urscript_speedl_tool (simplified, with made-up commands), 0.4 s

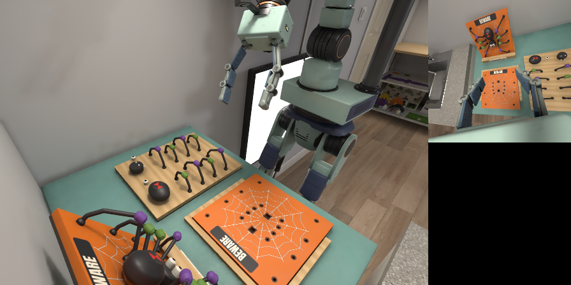R 66 192 449, -28 76 -58, -79 16 59, 84. Camera 486, 1 57 82, 100 -2 0

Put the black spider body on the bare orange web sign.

speedl(in_tool([0.002, 0.210, 0.200, -0.41, 0.04, -0.01]), a=5)
rq_move(100)
